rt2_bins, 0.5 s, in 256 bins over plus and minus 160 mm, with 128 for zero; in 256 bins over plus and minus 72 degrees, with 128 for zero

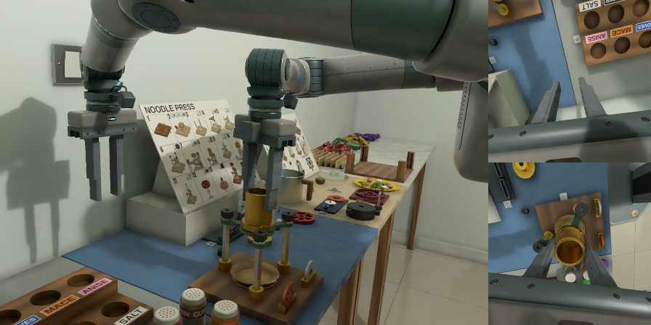R 468 97 198, 0 0 -100, -93 37 0, 55. L 753 228 194, 0 0 -100, 12 99 0, 38. Base. Camera 151 808 449, 44 -87 -22, -89 -46 5

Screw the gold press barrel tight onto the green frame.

0 128 128 128 128 128 22 185 128 128 128 128 128 128 180 128 128 128
